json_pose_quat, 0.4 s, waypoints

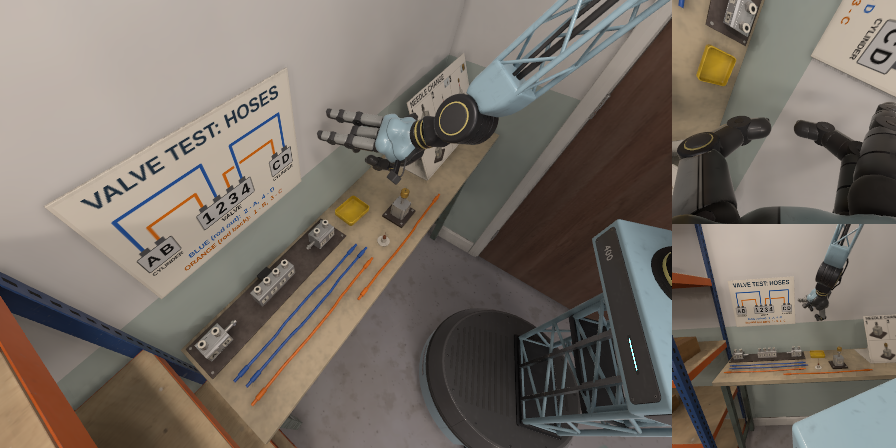R 730 -166 315, 70 -24 -67, 71 18 68, 27, tips 0 -28 158, 30 121 160, 0 23 160, -30 121 160. Camera 624 401 831, 16 -55 -82, -96 -30 1
{"arm": {"position": [0.730, -0.166, 0.315], "rotation": [0.369, 0.618, 0.674, 0.164], "gripper": 0.027, "thumb": [0.000, -0.028, 0.158], "index": [0.030, 0.121, 0.160], "middle": [0.000, 0.023, 0.160], "ring": [-0.030, 0.121, 0.160]}}

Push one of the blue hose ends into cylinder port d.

{"arm": {"position": [0.743, -0.143, 0.312], "rotation": [0.367, 0.716, 0.559, 0.201], "gripper": 0.021, "thumb": [0.000, -0.024, 0.156], "index": [0.030, 0.124, 0.158], "middle": [0.000, 0.019, 0.158], "ring": [-0.030, 0.124, 0.158]}}
